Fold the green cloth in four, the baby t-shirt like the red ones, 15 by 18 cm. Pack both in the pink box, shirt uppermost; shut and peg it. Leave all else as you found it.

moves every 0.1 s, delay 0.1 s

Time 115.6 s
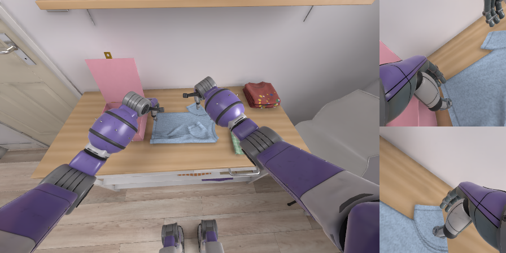C555 R508628383500600505496495600045t515517624i521577625m504577626r488577622e547579291 L455626362500600505503505400038t515480624i521427625m504427625r488426622e422585268 E495555

R496511509 L498513516
R497512508 L498515514
R498513505 L499516510
R499513503 L499516505
R499513501 L500514502
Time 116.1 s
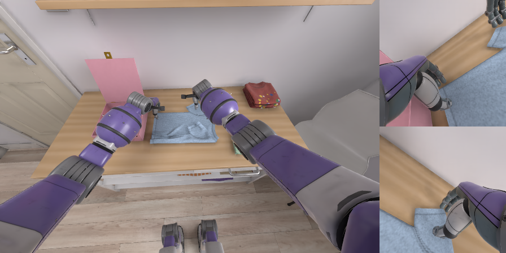C555 R507634387500600505497495600045t515517624i521577625m504577626r488577622e541576294 L453634368500600505503505400038t515480624i521427625m504427625r488426622e426584272 E495555

R499513500 L500513500
R501509500 L500508500
hold
hold
hold
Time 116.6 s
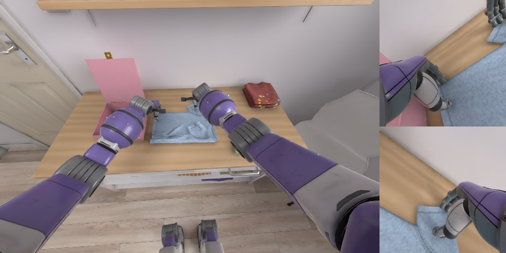C555 R507637388500600505497495600045t515517624i521577625m504577626r488577622e539575295 L454637369500600506503506400038t515480624i521427625m504427625r488426622e428585272 E495555

R501505498t500505501i500495500m500494500r500495500 Lt501496500i500505500m500505500r500506500
R501505498500501500500 L499505499499501500500
Rt500505500i500495500m500494500r500495500 Li500505500m500505500r500506500
R501506499t500505500i500495500m500494500r500495500 Lt501496500i500505500m500505500r500506500
Rt500506500i500495500m500494500r500495500 Li500505500m500505500r500506500
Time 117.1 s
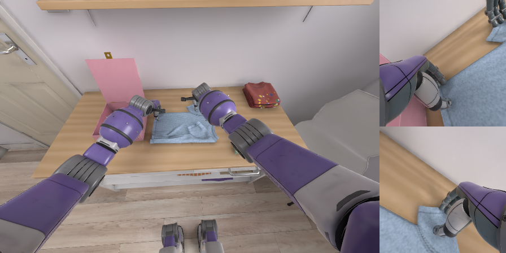C555 R507637387500600505498495600036t515520625i521571625m504569626r488571622e540575294 L454637369500600504502504400031t515478624i521433625m504433625r488434622e427585273 E495555

Ri500495500m500494500r500495500 Lt500496500i500505500m500505500r500506500
Rt500506500i500495500m500494500r500495500 Lt500496500i500505500m500505500r500506499
Rt500507500i500495500m500494500r500495500 Lt500495500i500505500m500505500r500506500
Rt500507500i500495500m500494500r500495500 Li500505500m500505500r500506500
Rt501508500i500495500m500494500r500495500 Lt501495500i500506500m500505500r500505500
